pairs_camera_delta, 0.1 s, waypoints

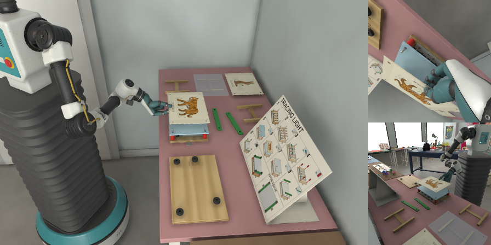R -69 -71 1356, 100 -3 3, 1 81 58, 0, tips 15 39 124, 23 52 125, 7 51 125, -10 43 56, -22 42 51. Base. Camera 906, 1 -78 -62

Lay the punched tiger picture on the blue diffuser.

position x=+0 y=+17 z=+13 thumb thumb_x=+0 thumb_y=+11 thumb_z=-4 index index_x=+0 index_y=-2 index_z=-1 middle middle_x=-1 middle_y=-5 middle_z=-2 ring ring_x=+0 ring_y=+0 ring_z=+0 little little_x=+0 little_y=+0 little_z=+0 | base forward=+0 left=+0 turn_left=+0.0
